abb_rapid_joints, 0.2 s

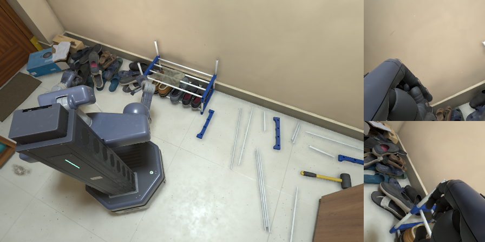R joints -32 19 51 107 20 -73 -39, 539 -198 374, 32 11 -94, 90 28 34, 18, tips 17 23 107, 17 70 108, 6 43 74, -10 41 66, -21 39 60. L joints 56 37 -53 114 49 -54 -8, 555 170 534, 58 -28 -76, -68 34 -65, 0, tips 21 -44 80, 18 -47 124, 7 -43 74, -10 -40 66, -22 -38 60. Torso joints 41. Base. Camera -473 -378 1586, 48 -4 -88, -18 -98 -5
T_ROB_R: MoveAbsJ [-32.0,19.1,51.1,106.6,20.2,-73.2,-38.8], vmax, fine, tool0;
T_ROB_R: g_MoveTo 18.4;
T_ROB_R: Set_thumb [17.0,23.5,106.6];
T_ROB_R: Set_index [16.9,70.4,108.0];
T_ROB_R: Set_middle [6.0,43.4,73.9];
T_ROB_R: Set_ring [-9.7,40.7,66.3];
T_ROB_R: Set_little [-21.1,39.1,59.6];
T_ROB_L: MoveAbsJ [56.4,36.5,-53.1,113.7,48.5,-53.9,-7.8], vmax, fine, tool0;
T_ROB_L: g_MoveTo 0.0;
T_ROB_L: Set_thumb [21.1,-43.7,80.3];
T_ROB_L: Set_index [17.7,-47.0,124.3];
T_ROB_L: Set_middle [6.6,-43.3,74.3];
T_ROB_L: Set_ring [-10.2,-40.1,66.4];
T_ROB_L: Set_little [-22.5,-38.5,60.0];
Set_torso [40.7];
Set_base [0.0,0.0,0.0];

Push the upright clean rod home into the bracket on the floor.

T_ROB_R: MoveAbsJ [-32.0,19.0,51.1,106.5,20.2,-73.2,-38.8], vmax, fine, tool0;
T_ROB_R: g_MoveTo 18.7;
T_ROB_R: Set_thumb [16.7,24.3,106.8];
T_ROB_R: Set_index [16.9,70.3,108.0];
T_ROB_R: Set_middle [6.0,43.7,73.3];
T_ROB_R: Set_ring [-9.8,40.7,65.8];
T_ROB_R: Set_little [-20.9,39.0,59.6];
T_ROB_L: MoveAbsJ [56.7,36.2,-53.2,113.8,48.5,-53.5,-8.2], vmax, fine, tool0;
T_ROB_L: Set_thumb [21.9,-44.0,80.5];
T_ROB_L: Set_index [16.8,-48.0,124.8];
T_ROB_L: Set_middle [6.6,-43.0,74.5];
T_ROB_L: Set_ring [-10.2,-40.1,66.3];
T_ROB_L: Set_little [-22.7,-38.6,60.7];
